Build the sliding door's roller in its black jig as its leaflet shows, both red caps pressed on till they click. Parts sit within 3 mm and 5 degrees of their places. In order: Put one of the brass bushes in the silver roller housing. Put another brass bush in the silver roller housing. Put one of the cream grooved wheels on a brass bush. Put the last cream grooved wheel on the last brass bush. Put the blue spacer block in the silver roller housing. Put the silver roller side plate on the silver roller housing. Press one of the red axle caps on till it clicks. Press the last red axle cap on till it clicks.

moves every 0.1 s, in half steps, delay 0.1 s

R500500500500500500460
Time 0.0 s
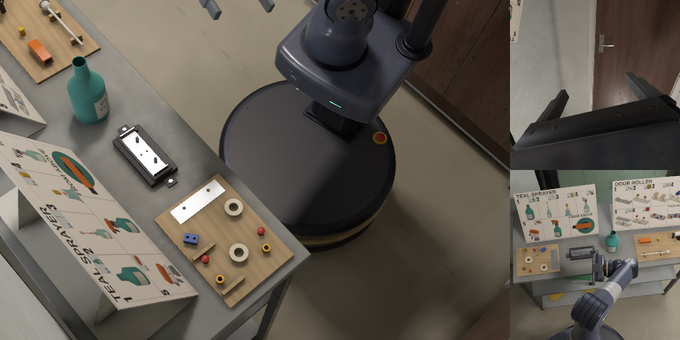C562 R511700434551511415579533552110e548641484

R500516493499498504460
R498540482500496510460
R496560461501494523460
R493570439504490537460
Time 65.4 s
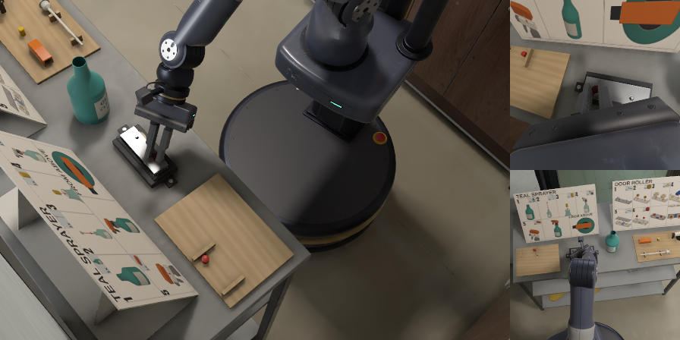C562 R469774400478577440406499534014e522656457

R502498501
hold
hold
R500498500500500500513
hold
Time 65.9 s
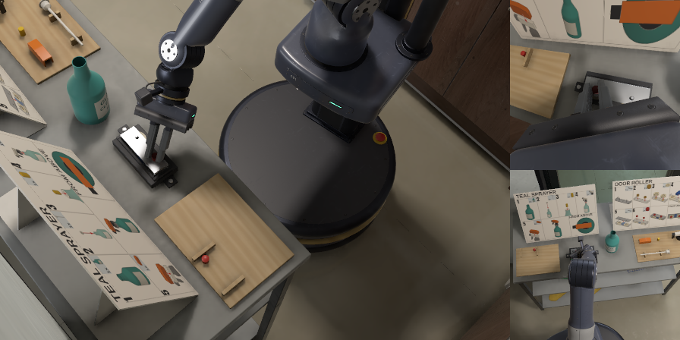C562 R469774400478578441406499534014e522656457

hold
hold
R501496503
R501486503
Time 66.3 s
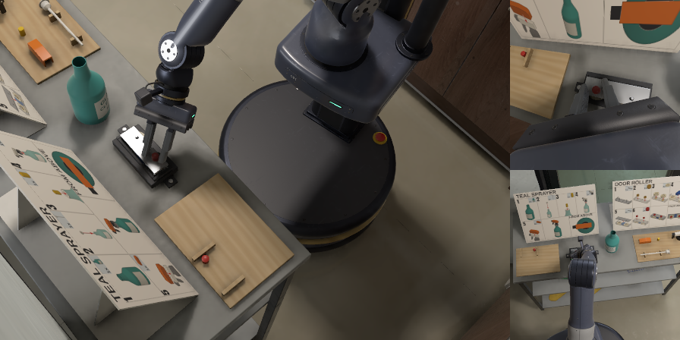C562 R469774400478578441406499534027e522656457

R503474495500496500500
R515462474500484500500
R530458450500472500500
R543468430500458500500
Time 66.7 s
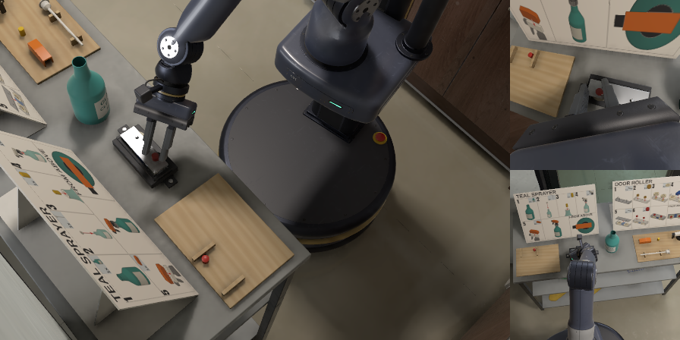C562 R470769398481578440405499530027e525654458

R552478414498450499500
R554490408498446499500
R555496407500446500500
R556500408500444500500
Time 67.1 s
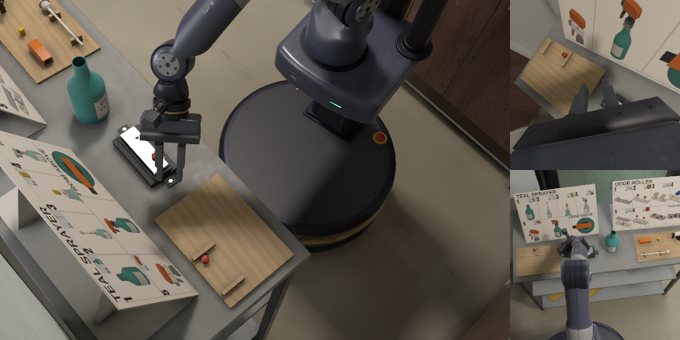C562 R481764381502578437400500496027e526656452

R554504411498446499500
R553512413498448499500
R552518414498450499500
R544528429498456499500
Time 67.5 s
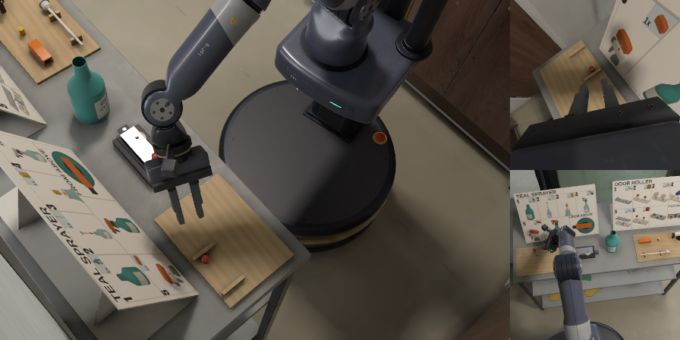C562 R492766361527578444410500456027e523665439

R535534446498466499500
R520530470500482500500
R507522490499494502500
R500510500
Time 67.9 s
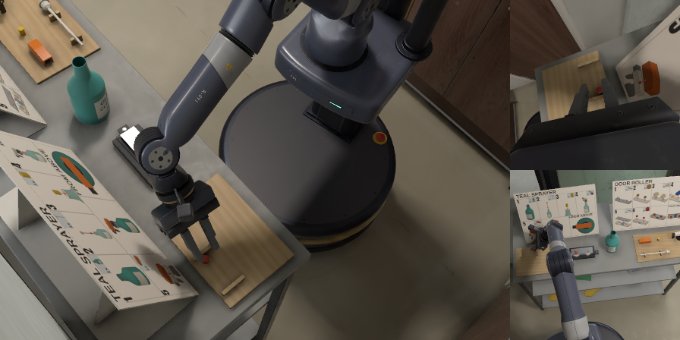C562 R500773349541578453424501435027e521675428

hold
hold
hold
R502516501
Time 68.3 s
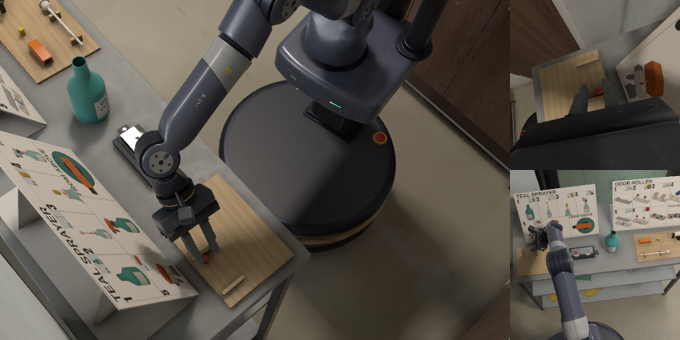C562 R500774348541578452424500435027e520676428

R502534501
R500536500
R500526500
R501514503
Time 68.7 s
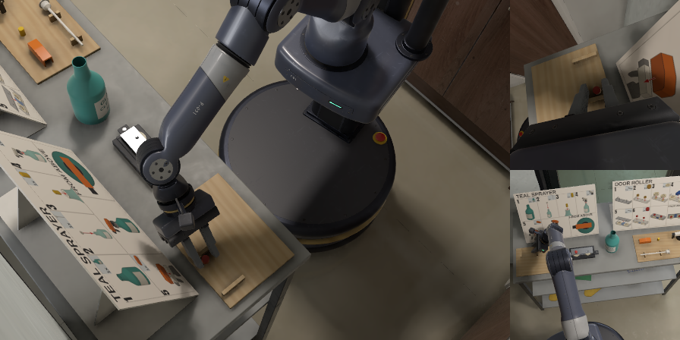C562 R500781348541578452424500435027e519679426

hold
hold
hold
R500498500500500500479
hold
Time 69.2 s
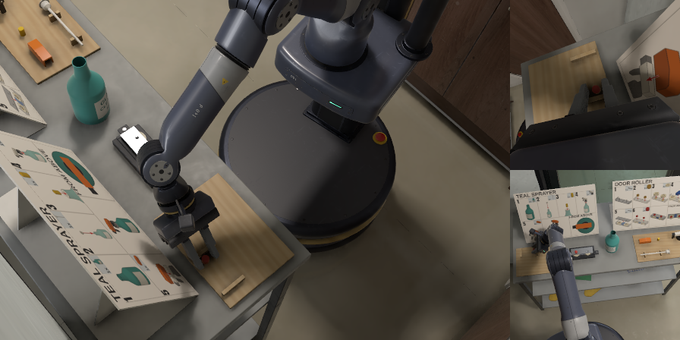C562 R500782348541578452424500435027e519680426

hold
hold
hold
hold
R501492503
